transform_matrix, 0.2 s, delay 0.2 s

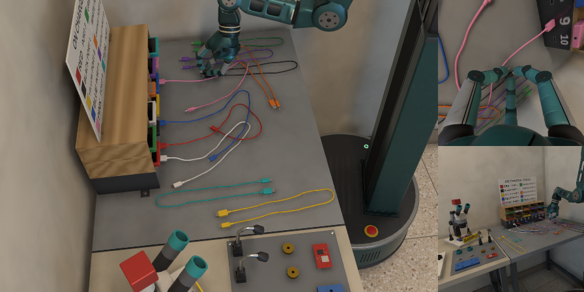R 493 12 66, 50 -8 -86, 57 -72 40, 13, tips 0 -15 152, 12 7 153, -13 8 153. Base. Camera 245 1081 1058, 13 -61 -78, -99 -14 -6
matrix: 0.646 0.575 0.502 0.493 0.695 -0.715 -0.076 0.012 0.316 0.398 -0.862 0.066; gripper: 0.013; thumb: 0.000 -0.015 0.152; index: 0.012 0.007 0.153; middle: -0.013 0.008 0.153
base: 0.000 0.000 0.000

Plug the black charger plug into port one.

matrix: 0.723 0.621 0.302 0.490 0.640 -0.767 0.048 -0.051 0.261 0.159 -0.952 0.052; index: 0.013 0.007 0.153; middle: -0.013 0.007 0.153
